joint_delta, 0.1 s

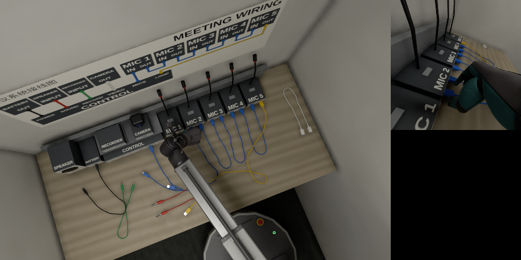R joints -11 77 288 -41 -79 127, 843 22 64, 32 -5 -95, -19 -98 -1, 12, tips 15 25 122, 15 70 123, 6 34 84, -9 31 78, -18 31 69. Torso joints 699. Base. Camera 611 104 1404, 17 -7 -98, -42 -91 0

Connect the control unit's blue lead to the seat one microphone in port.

R477504487497499507501t500500500i500500500m500501502r500500499l500500501
